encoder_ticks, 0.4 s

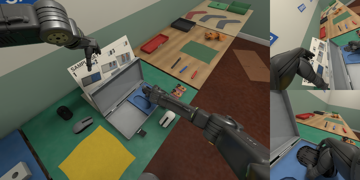R joints 42 21 -70 68 2 -51 118, 626 -95 22, 32 39 -86, 78 -63 0, 33, tips 14 8 96, 13 69 95, 6 38 53, -8 36 47, -19 35 43. L joints 121 51 -113 119 74 -64 65, 512 157 377, 0 0 -100, -99 15 0, 81, tips 13 10 103, 18 -89 104, 3 -90 105, -11 -90 102, -24 -88 86. Torso joints 820. Base. Head 0 52. Camera 129 1 683, 61 0 -79, 0 -100 0
2527,2284,1251,2825,2069,1473,3387,33,14,8,96,13,69,95,6,38,53,-8,36,47,-19,35,43,3426,2623,768,3404,2894,1321,2789,81,13,10,103,18,-89,104,3,-90,105,-11,-90,102,-24,-88,86,820,0,0,2048,2048,2641

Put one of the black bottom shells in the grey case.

2524,2293,1250,2838,2074,1463,3380,18,13,14,95,14,63,94,5,38,52,-8,36,47,-18,36,43,3426,2623,768,3404,2894,1321,2789,81,13,10,103,18,-89,104,3,-90,105,-11,-90,102,-24,-88,86,820,0,0,2048,2047,2640
